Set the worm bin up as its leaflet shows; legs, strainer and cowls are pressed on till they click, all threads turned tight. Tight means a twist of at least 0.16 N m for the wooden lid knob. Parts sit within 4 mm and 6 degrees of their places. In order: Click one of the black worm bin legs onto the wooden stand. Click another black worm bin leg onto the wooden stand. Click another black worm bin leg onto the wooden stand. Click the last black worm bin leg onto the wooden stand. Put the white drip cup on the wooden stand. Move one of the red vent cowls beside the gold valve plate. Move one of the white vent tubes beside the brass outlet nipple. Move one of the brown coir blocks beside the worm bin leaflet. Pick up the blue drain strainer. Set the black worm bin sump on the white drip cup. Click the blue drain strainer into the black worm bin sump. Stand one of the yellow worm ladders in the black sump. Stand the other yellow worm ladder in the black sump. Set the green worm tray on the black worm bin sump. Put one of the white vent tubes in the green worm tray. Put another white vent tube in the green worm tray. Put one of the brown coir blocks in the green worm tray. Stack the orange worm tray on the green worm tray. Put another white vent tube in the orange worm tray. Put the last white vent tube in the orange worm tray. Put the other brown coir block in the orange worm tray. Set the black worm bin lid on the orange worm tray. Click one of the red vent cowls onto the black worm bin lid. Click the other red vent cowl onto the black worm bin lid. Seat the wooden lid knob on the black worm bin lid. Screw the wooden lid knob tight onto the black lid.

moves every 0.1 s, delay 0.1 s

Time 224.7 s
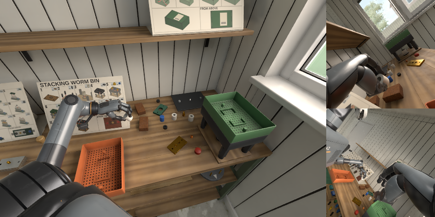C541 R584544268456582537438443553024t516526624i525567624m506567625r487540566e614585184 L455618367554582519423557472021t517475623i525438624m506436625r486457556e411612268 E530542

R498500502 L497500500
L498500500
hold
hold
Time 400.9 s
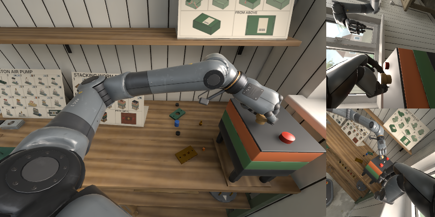C542 R600545239500600500484500599024t516526624i525567624m506567625r487540566e602557151 L579573322568570521452521585017t516478623i525433625m506455564r486457557e450561335 E530542

hold
L500500500500500501500
L501502500502500503500
L502504499503500506500
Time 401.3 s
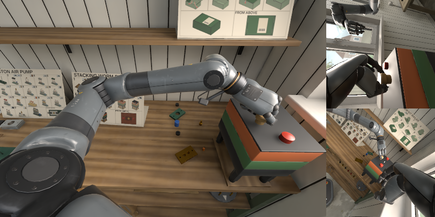C542 R600545239500600500484500599024t516526624i525567624m506567625r487540566e602557151 L579573322567571522452519586017t516478623i525433625m506455564r486457557e451561335 E530542

L502505499
L501506499
L499506500
L499505500
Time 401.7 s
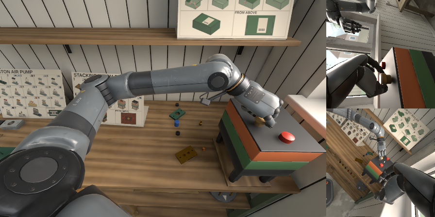C541 R600545239500600500484500599024t516526624i525567624m506567625r487540566e602557151 L579575322564573523451516586017t516478623i525433625m506455564r486457557e452560336 E530542

L499506500
L500500500
hold
hold
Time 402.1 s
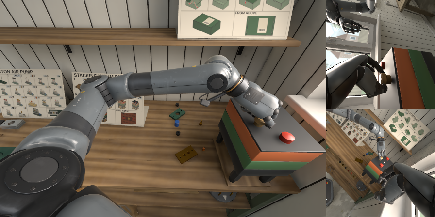C541 R600545239500600500484500599024t516526624i525567624m506567625r487540566e602557151 L579575322564573523451516586017t516478623i525433625m506455564r486457557e452560336 E530542

hold
hold
hold
L500499501t504482496i498518494
